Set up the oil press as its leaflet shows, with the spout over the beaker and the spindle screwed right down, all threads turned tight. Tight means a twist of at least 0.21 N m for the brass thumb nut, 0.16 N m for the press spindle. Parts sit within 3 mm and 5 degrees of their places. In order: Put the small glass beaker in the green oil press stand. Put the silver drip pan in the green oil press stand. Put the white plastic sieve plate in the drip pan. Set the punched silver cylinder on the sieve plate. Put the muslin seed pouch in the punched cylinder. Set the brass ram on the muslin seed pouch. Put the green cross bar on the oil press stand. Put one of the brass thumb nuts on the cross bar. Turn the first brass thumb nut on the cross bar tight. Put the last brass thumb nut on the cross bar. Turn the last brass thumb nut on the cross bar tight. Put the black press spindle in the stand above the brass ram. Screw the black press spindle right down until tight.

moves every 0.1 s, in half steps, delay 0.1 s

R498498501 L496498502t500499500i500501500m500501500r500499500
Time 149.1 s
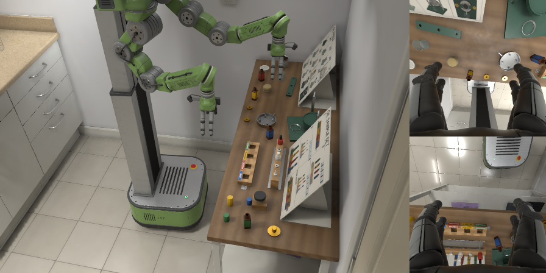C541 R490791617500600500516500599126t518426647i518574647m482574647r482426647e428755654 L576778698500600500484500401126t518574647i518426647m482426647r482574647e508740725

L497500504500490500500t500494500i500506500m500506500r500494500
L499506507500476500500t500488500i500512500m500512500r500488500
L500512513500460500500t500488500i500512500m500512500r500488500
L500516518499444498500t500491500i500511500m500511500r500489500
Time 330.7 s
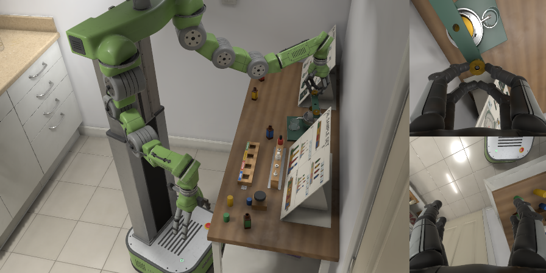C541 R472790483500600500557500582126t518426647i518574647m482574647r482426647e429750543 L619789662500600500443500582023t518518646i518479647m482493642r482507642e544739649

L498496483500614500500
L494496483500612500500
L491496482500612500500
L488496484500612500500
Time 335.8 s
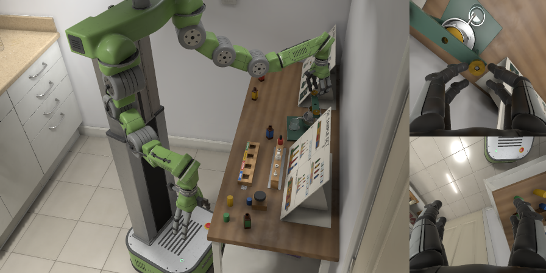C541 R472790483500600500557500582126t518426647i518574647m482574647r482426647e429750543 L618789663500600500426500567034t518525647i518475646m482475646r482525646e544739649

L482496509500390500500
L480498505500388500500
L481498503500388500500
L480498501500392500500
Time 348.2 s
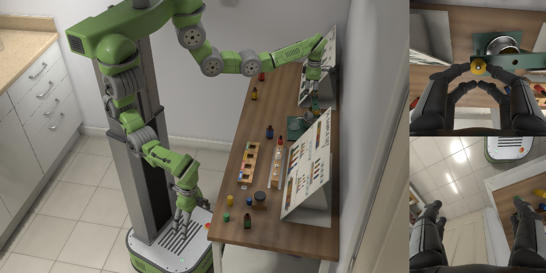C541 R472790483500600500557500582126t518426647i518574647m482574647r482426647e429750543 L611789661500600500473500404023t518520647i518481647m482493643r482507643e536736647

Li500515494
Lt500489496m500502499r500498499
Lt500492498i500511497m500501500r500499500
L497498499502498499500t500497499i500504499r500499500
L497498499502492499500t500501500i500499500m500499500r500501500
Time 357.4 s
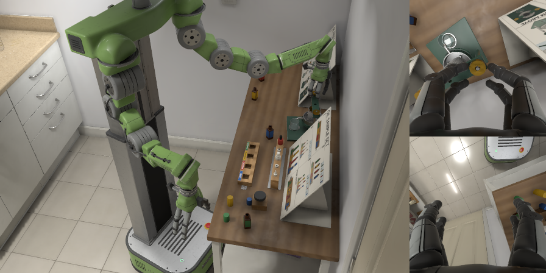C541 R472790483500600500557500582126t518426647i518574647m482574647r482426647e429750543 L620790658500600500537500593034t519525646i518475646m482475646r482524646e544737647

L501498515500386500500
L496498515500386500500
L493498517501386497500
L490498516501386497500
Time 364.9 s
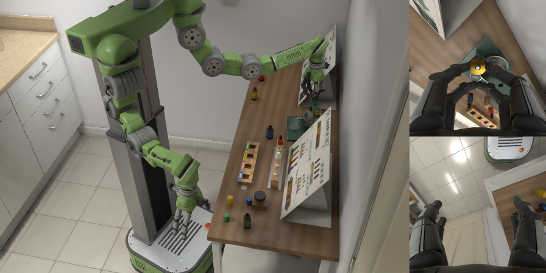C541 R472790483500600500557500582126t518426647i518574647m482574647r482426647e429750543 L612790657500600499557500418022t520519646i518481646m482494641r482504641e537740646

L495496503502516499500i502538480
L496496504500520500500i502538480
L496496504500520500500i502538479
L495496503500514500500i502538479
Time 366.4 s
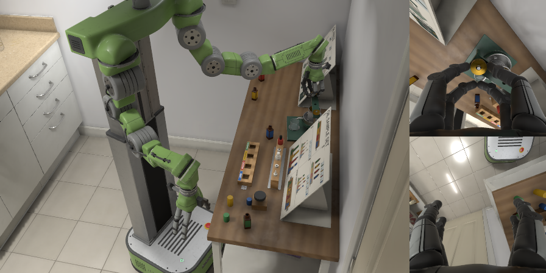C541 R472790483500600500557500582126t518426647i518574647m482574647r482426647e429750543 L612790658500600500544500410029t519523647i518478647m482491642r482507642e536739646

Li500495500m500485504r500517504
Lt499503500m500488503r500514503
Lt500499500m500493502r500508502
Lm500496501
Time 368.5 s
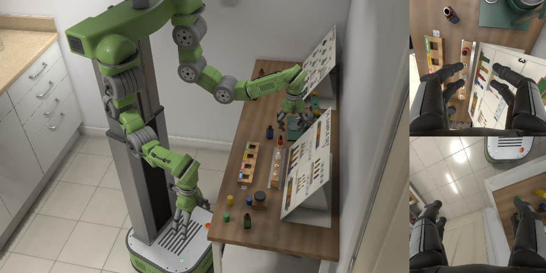C541 R472790483500600500557500582126t518426647i518574647m482574647r482426647e429750543 L574789592501600501600499500052t519534646i518466647m482466647r482534647e508755622

L432532386496442502500
L432532386498444501500
L432532386498446501500
L432530386498444501500
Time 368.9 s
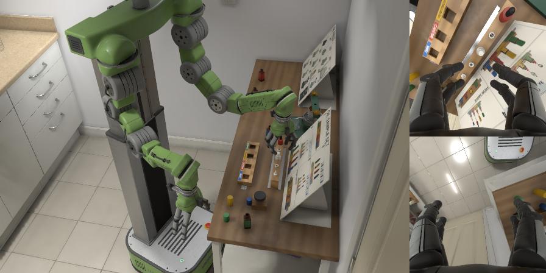C541 R472790483500600500557500582126t518426647i518574647m482574647r482426647e429750543 L560797567501600501591499541052t519534646i518466647m482466647r482534647e504761613

L432530386498444501500
L431530389498444501500
L433532393497446499500
L438532399497450499500
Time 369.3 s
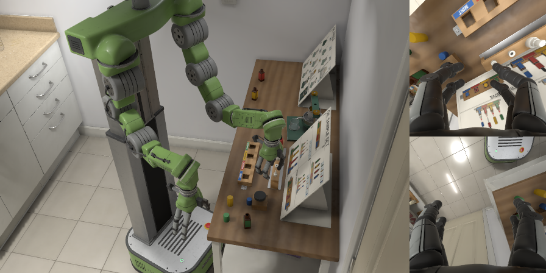C541 R472790483500600500557500582126t518426647i518574647m482574647r482426647e429750543 L544805540500600502563499577052t519534646i518466647m482466647r482534647e502762602

L450526418496460500500
L463518440496470500500
L480510470496484500500
L494504492
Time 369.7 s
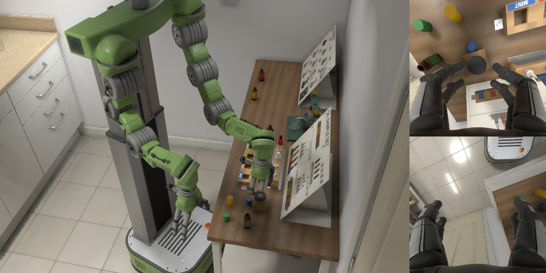C541 R472790482500600500557500582126t518426647i518574647m482574647r482426647e429750543 L538808529500600501548499588052t519534646i518466647m482466647r482534647e500760595

L502500504498500501500
Le500484504
hold
hold
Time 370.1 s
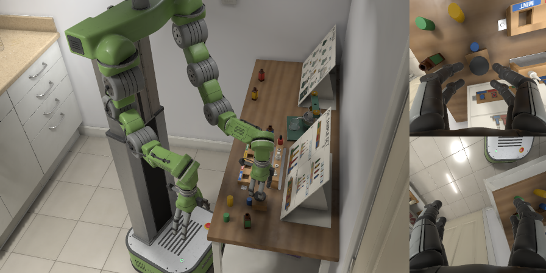C541 R472790483500600500557500582126t518426647i518574647m482574647r482426647e429750543 L538809529500600500548500588052t519534646i518466647m482466647r482534647e500760595

hold
hold
L500500504
hold
hold
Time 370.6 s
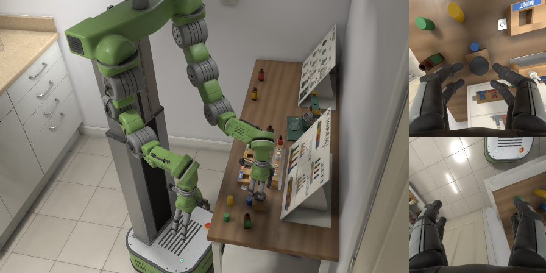C541 R472790483500600500557500582126t518426647i518574647m482574647r482426647e429750543 L538809529500600500548500588052t519534646i518466647m482466647r482534647e500760595

hold
L497518508
L496536513
L496544511
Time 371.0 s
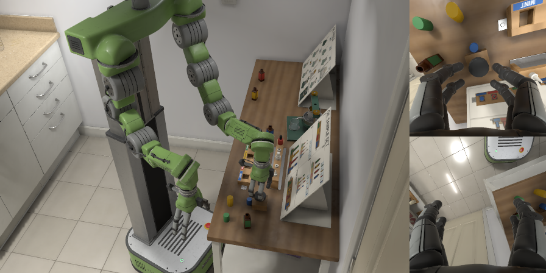C541 R472790483500600500557500582126t518426647i518574647m482574647r482426647e429750543 L538814531500600500548500588052t519534646i518466647m482466647r482534647e499761597

L498540505
L499524503
L500510504
hold
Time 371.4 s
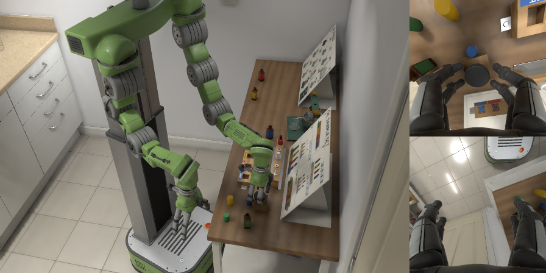C541 R472790483500600500557500582126t518426647i518574647m482574647r482426647e429750543 L538819531500600500548500588052t519534646i518466647m482466647r482534647e499762597

hold
hold
Lt500495500i500506500m500506500r500494500
L498498501t500489500i500511500m500511500r500489500
Lt500488500i500512500m500512500r500488500
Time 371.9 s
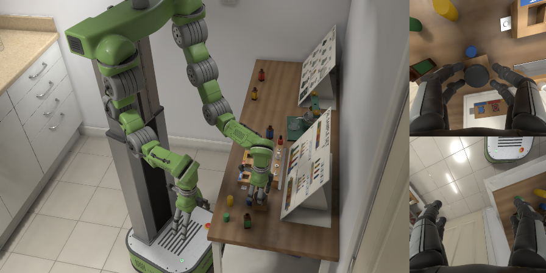C541 R472790483500600500557500582126t518426647i518574647m482574647r482426647e429750543 L537819531500600500548500588038t519527646i518473647m482473647r482527647e499762598

Lt500495500i500504500m500504500r500496500
Lt500497499i500506498m500506498r500494498
Lt500494498i500511496m500512496r500489496
Lt500490496i500516494m500517494r500483494
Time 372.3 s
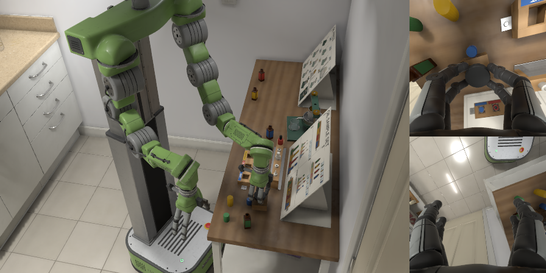C541 R472790483500600500557500582126t518426647i518574647m482574647r482426647e429750543 L537819531500600500548500588030t519523646i518477646m482477646r482524646e499762597

Li500515495
Li500513496r500485495
hold
hold
L499474503
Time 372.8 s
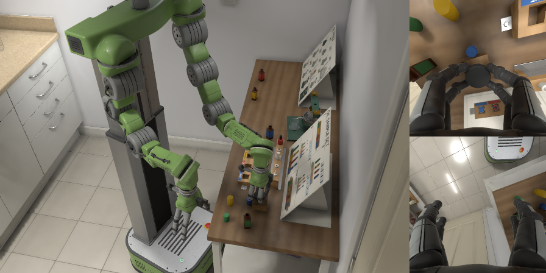C541 R472790483500600500557500582126t518426647i518574647m482574647r482426647e429750543 L537819531500600500548500588029t519523645i518478645m482477646r482523646e499762597

L500444504500498500500
L505414511500492500500
L512400521500486500500
L524418539500472500500
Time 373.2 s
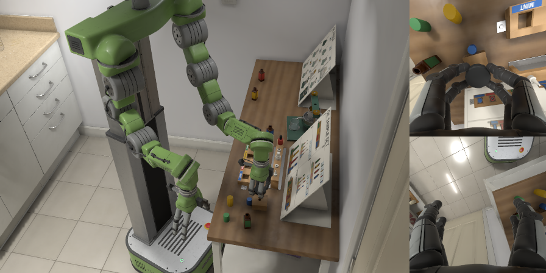C541 R472790483500600500557500582126t518426647i518574647m482574647r482426647e429750543 L538805532500600499545500589029t519523645i518478645m482477646r482523646e500761597

L535452556500460500500
L543470564501454502500
L551472575503444501500
L561470590503432501500
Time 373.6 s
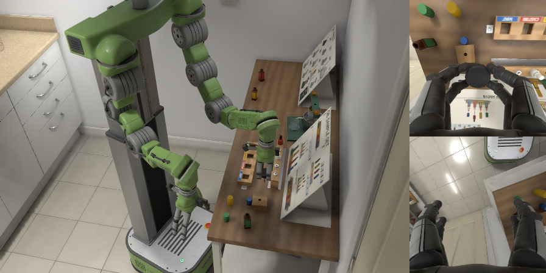C541 R472790483500600500557500582126t518426647i518574647m482574647r482426647e429750543 L548794546500600499511501599029t519523645i518478645m482477646r482523646e503760603

L565468604501424502500
L570466608500420500500
L570466610502418499500
L573466611502418499500
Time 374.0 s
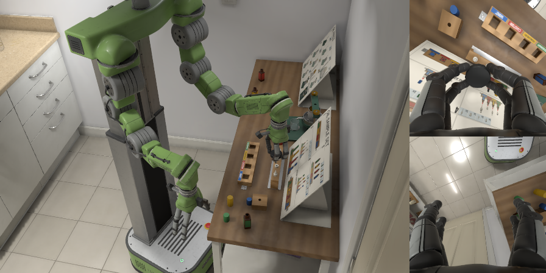C541 R472790483500600500557500582126t518426647i518574647m482574647r482426647e429750543 L562788568500600499454501589029t519523645i518478645m482477646r482523646e506753613

L573466611502418499500
L572466609502418499500
L572468609500418500500
L572466609500418500500
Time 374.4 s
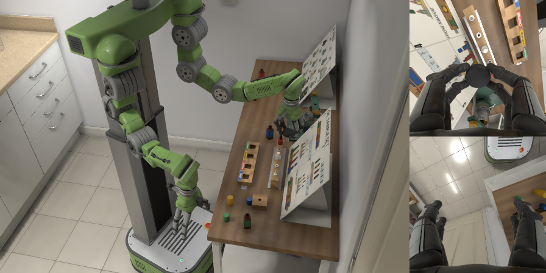C541 R472790483500600500557500582126t518426647i518574647m482574647r482426647e429750543 L578781592500600499411500546029t519523645i518478645m482477646r482523646e512746621

Re502502499 L572466609502418499500e543456532
L570466610502418499500
L570468610502418499500
L572474609502418499500
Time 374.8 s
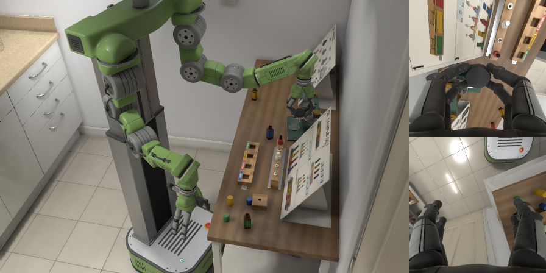C541 R472790483500600500557500582126t518426647i518574647m482574647r482426647e429750543 L591775612500600499400499493029t519523645i518478645m482477646r482523646e523739629

L572480609502418499500
L569492607501420497500
L559500591501432497500
L546502571501446497500
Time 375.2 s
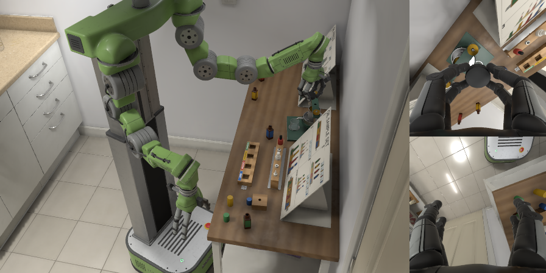C541 R472790483500600500557500582126t518426647i518574647m482574647r482426647e429750543 L607772635499600499422499438029t519523645i518478645m482477646r482523646e536737637

L529502544501466497500
L509502518501486497500
hold
L496498496
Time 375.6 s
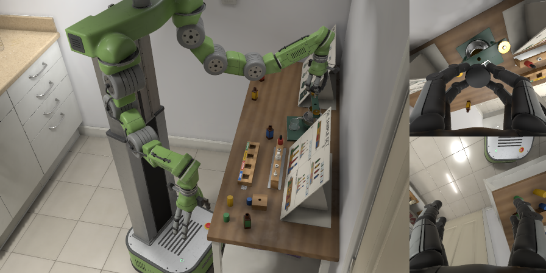C541 R472790483500600500557500582126t518426647i518574647m482574647r482426647e429750543 L612774644500600499436499423029t519523645i518478645m482477646r482523646e540737640

hold
L497500499
L498500501502500499500
hold
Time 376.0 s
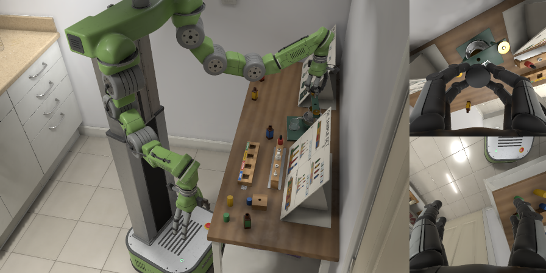C541 R472790483500600500557500582126t518426647i518574647m482574647r482426647e429750543 L612774643500600499436500423029t519523645i518478645m482477646r482523646e540738640

hold
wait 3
L495496498
L494496496
hold
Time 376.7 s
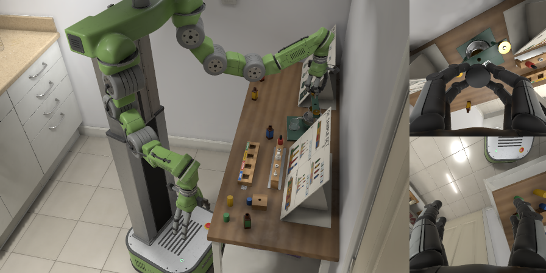C541 R472790483500600500557500582126t518426647i518574647m482574647r482426647e429750543 L612774643500600500436500423029t519523645i518478645m482477646r482523646e539738640

hold
hold
L497500499
L497504499
L498506496
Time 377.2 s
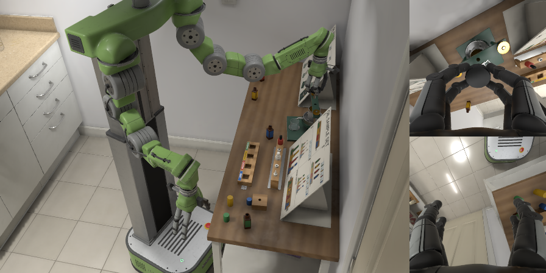C541 R472790483500600500557500582126t518426647i518574647m482574647r482426647e429750543 L612774643500600500436500423029t519523645i518478645m482477646r482523646e539738640

L498506496
L500506496
L500506496
L499506498
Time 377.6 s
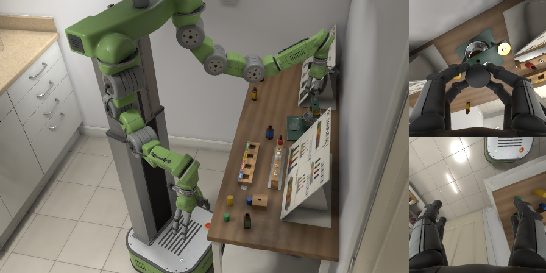C541 R472790483500600500557500582126t518426647i518574647m482574647r482426647e429750543 L612776642500600500436500423029t519523645i518478645m482477646r482523646e540739639

L499506498
L498506496
L498508496
L498508496
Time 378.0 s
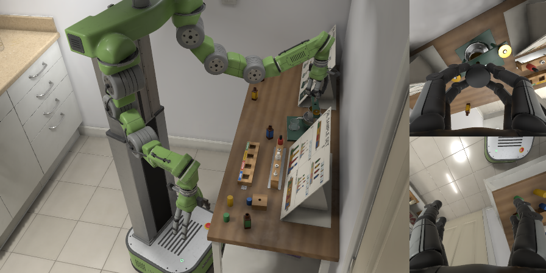C541 R472790483500600500557500582126t518426647i518574647m482574647r482426647e429750543 L613778642500600500436500423029t519523645i518478645m482477646r482523646e540740639

L499508498
L497508499
L496508500
L497506499
